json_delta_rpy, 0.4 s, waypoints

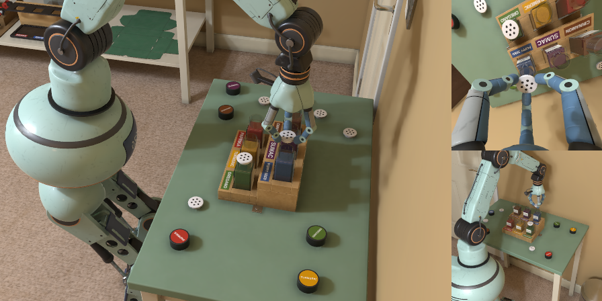R 454 -210 206, -1 0 -100, 91 42 0, 32, tips 0 -24 146, 21 12 146, -21 12 146. Base. Camera 318 -1093 954, 0 74 -67, 100 0 0

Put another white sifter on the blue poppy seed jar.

{"arm": {"position": {"x": 0.0, "y": -0.8, "z": -16.3}, "rotation": {"roll": 0.0, "pitch": 0.0, "yaw": 0.2}, "grip": 0.12, "thumb": {"thumb_x": 0.0, "thumb_y": 5.5, "thumb_z": -2.1}, "index": {"index_x": -7.3, "index_y": -4.7, "index_z": -3.0}, "middle": {"middle_x": 7.4, "middle_y": -4.2, "middle_z": -3.0}}}
